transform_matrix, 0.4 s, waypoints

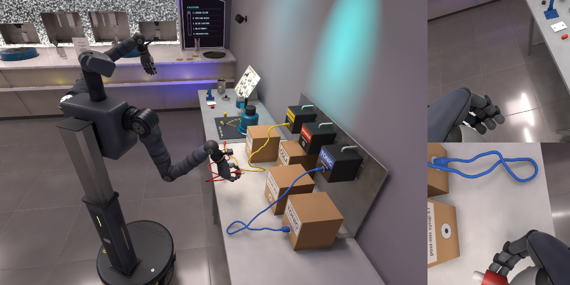R 215 -648 176, 71 -48 -52, -65 -16 -74, 19, tips 15 29 124, 23 64 125, 7 64 126, -10 43 56, -22 42 51. L 600 59 513, -11 -47 -88, -70 -59 41, 44, tips 15 -17 124, 21 -76 126, 4 -77 125, -12 -77 121, -28 -79 109. Base. Camera -728 -886 1015, 77 31 -56, 37 -93 0
right matrix: -0.273 -0.650 0.709 0.215 -0.865 -0.155 -0.476 -0.648 0.420 -0.744 -0.520 0.176; gripper: 0.019; thumb: 0.015 0.029 0.124; index: 0.023 0.064 0.125; middle: 0.007 0.064 0.126; ring: -0.010 0.043 0.056; little: -0.022 0.042 0.051
left matrix: 0.710 -0.695 -0.112 0.600 -0.654 -0.593 -0.469 0.059 0.260 0.406 -0.876 0.513; gripper: 0.044; thumb: 0.015 -0.017 0.124; index: 0.021 -0.076 0.126; middle: 0.004 -0.077 0.125; ring: -0.012 -0.077 0.121; little: -0.028 -0.079 0.109
base: 0.000 0.000 0.000

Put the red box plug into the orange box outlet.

right matrix: 0.098 -0.666 0.740 0.352 -0.923 -0.338 -0.182 -0.600 0.372 -0.665 -0.648 0.161; gripper: 0.005; thumb: 0.019 0.057 0.114; index: 0.022 0.050 0.121; middle: 0.006 0.049 0.120; little: -0.021 0.041 0.051
left matrix: 0.710 -0.695 -0.112 0.601 -0.654 -0.593 -0.469 0.059 0.259 0.407 -0.876 0.513; thumb: 0.015 -0.018 0.124; index: 0.021 -0.076 0.125
